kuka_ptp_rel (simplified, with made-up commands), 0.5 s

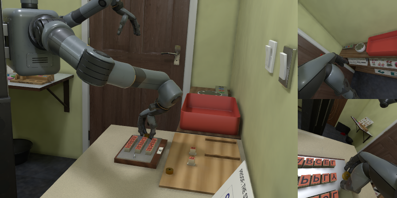R joints 4 76 -22 106 109 -70 -85, 410 -344 39, 0 0 -100, -12 99 0, 32, tips 17 22 123, 26 71 125, 6 71 125, -13 40 66. L joints 66 60 -37 116 62 -98 60, 588 148 414, 0 0 -100, -100 0 0, 96, tips 17 13 122, 29 -106 123, 6 -107 125, -18 -107 121. Torso joints 670. Camera -250 -1318 506, 54 80 -26, 83 -55 5

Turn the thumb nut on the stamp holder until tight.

R: PTP_REL {A1 5.09, A2 -2.95, A3 -2.87, A4 -2.88, A5 -1.65, A6 -8.81, A7 -9.19}
R: GRIP(32.1)
L: PTP_REL {A1 0.03, A2 -0.07, A3 -0.07, A4 -0.12, A5 -0.04, A6 0.03, A7 -0.04}
